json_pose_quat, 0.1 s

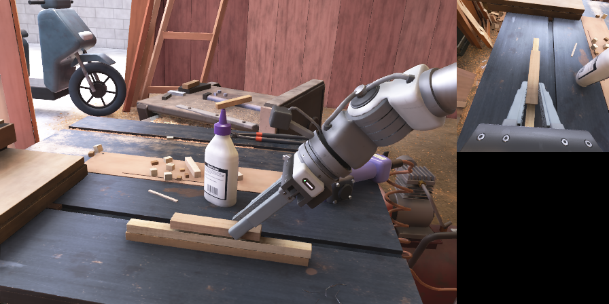R 515 265 829, 66 12 -74, 19 -98 0, 23. Camera 366 737 1134, 32 -87 -37, -93 -36 4
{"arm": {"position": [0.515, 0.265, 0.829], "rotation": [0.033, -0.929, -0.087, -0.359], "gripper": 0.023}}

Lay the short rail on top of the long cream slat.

{"arm": {"position": [0.515, 0.265, 0.824], "gripper": 0.000}}
